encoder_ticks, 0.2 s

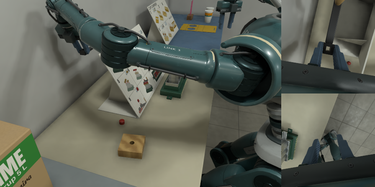R joints 107 73 -82 113 -75 110 -106, 371 -341 251, 1 0 -100, -51 -86 -1, 41. L joints 105 43 -92 49 113 -90 -54, 612 341 258, 18 -37 -91, -89 -46 1, 24. Torso joints 338. Base. Camera -116 742 570, 60 -58 -55, -71 -71 -2
3269,2880,1118,3338,1196,3301,840,41,3248,2538,998,2601,3337,1022,1429,24,338,0,0,2048

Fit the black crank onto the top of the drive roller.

3269,2881,1118,3339,1196,3300,840,41,3303,2532,975,2608,3359,992,1454,12,339,0,0,2048
